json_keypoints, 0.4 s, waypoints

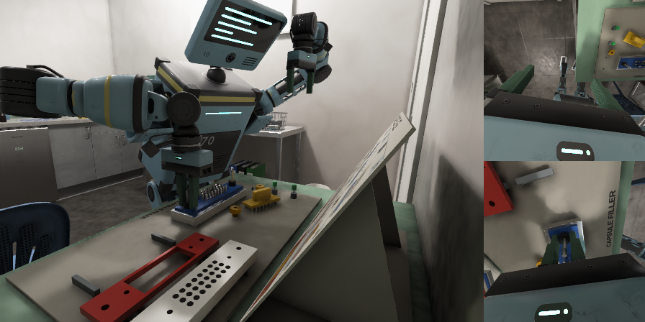R 417 -322 55, 0 0 -100, -96 -26 -1, 21. L 370 177 322, 0 0 -100, 0 -100 0, 110. Base. Camera 898 -627 282, -69 69 -23, 70 71 2
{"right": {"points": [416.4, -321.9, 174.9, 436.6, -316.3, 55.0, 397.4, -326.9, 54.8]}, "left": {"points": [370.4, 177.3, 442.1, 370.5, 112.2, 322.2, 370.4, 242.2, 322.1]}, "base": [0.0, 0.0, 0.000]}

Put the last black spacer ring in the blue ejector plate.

{"right": {"points": [416.5, -322.0, 175.2, 442.5, -314.8, 55.4, 391.6, -328.6, 55.1]}, "left": {"points": [370.5, 177.2, 442.0, 370.6, 112.1, 322.1, 370.5, 242.1, 322.0]}}
